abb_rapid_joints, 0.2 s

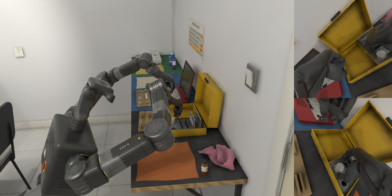R joints 138 9 -85 78 -99 82 -125, 641 58 70, -3 -1 -100, 96 27 -3, 43, tips 15 17 124, 23 75 126, 6 76 125, -10 41 65, -22 40 59. L joints 144 40 -85 79 92 -80 23, 676 199 143, 4 -1 -100, -95 32 -4, 14, tips 15 -33 124, 24 -61 125, 6 -62 125, -10 -40 66, -21 -39 60. Torso joints 38. Base. Camera 140 -999 713, 30 86 -41, 94 -35 -5
T_ROB_R: MoveAbsJ [137.8,9.4,-84.8,77.9,-99.4,81.9,-125.3], vmax, fine, tool0;
T_ROB_R: g_MoveTo 43.4;
T_ROB_R: Set_thumb [15.3,17.3,124.4];
T_ROB_R: Set_index [23.4,75.4,125.7];
T_ROB_R: Set_middle [6.2,75.9,125.3];
T_ROB_R: Set_ring [-9.6,40.7,64.9];
T_ROB_R: Set_little [-21.6,39.5,58.7];
T_ROB_L: MoveAbsJ [144.0,40.4,-85.1,79.1,92.0,-80.0,22.8], vmax, fine, tool0;
T_ROB_L: g_MoveTo 13.8;
T_ROB_L: Set_thumb [14.9,-32.6,124.2];
T_ROB_L: Set_index [23.7,-61.2,125.5];
T_ROB_L: Set_middle [5.9,-61.6,125.1];
T_ROB_L: Set_ring [-9.8,-40.1,66.1];
T_ROB_L: Set_little [-21.0,-38.9,59.7];
Set_torso [38.3];
Set_base [0.0,0.0,0.0];

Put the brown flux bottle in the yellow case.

T_ROB_R: MoveAbsJ [139.3,10.4,-83.7,77.3,-98.0,83.5,-126.8], vmax, fine, tool0;
T_ROB_R: g_MoveTo 43.7;
T_ROB_R: Set_thumb [15.4,17.4,124.4];
T_ROB_R: Set_index [23.4,76.4,125.7];
T_ROB_R: Set_middle [6.2,76.0,125.3];
T_ROB_R: Set_ring [-9.6,40.7,65.9];
T_ROB_R: Set_little [-21.4,39.6,59.1];
T_ROB_L: Set_thumb [14.8,-32.7,124.2];
T_ROB_L: Set_index [23.7,-61.5,125.5];
T_ROB_L: Set_ring [-9.8,-40.4,65.6];
T_ROB_L: Set_little [-20.9,-39.3,59.6];
Set_base [-0.1,-0.1,0.0];
